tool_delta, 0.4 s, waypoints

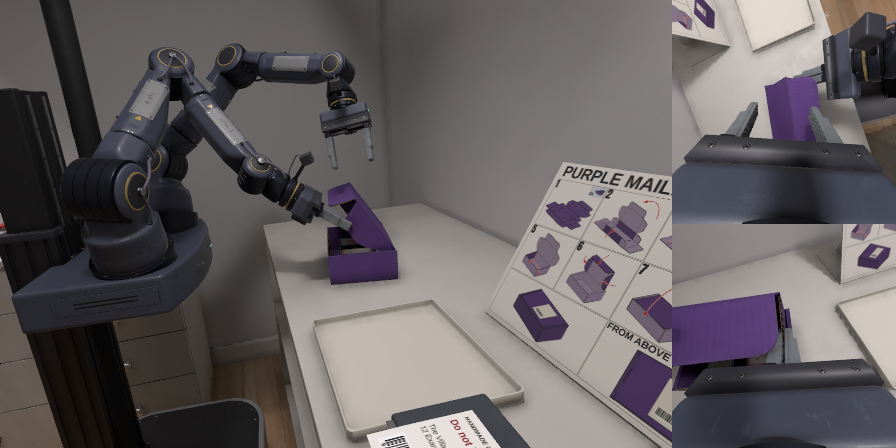R 1 248 862, 82 57 1, 0 3 -100, 2. L 28 115 928, 8 91 -41, -97 17 19, 74. Base. Camera 387, -2 28 96, 100 8 0

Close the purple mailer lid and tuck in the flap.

R499500501499499500499 L455527490480470479500 B500500500
